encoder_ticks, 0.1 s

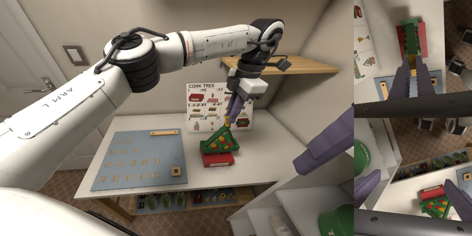R joints 136 51 -95 118 -50 102 -109, 310 -200 384, 0 0 -100, 0 100 0, 128. L joints 106 -6 -95 47 -74 96 -11, 536 -43 274, 0 0 -100, -90 -43 0, 12. Torso joints 370. Base. Head 20 41. Camera 149 29 567, 71 26 -66, 35 -94 0
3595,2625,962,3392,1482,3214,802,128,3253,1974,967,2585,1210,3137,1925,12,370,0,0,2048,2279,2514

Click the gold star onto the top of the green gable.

3594,2625,962,3391,1482,3214,802,128,3247,1977,964,2591,1207,3131,1927,0,370,0,0,2048,2279,2514
